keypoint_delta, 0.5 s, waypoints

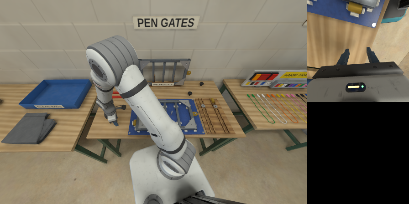R -270 665 363, 0 100 0, 31 0 -95, 54. Base. Camera 776, 0 78 63, 100 0 0

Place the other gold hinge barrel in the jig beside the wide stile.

R502500502501499500500499500 B533499445
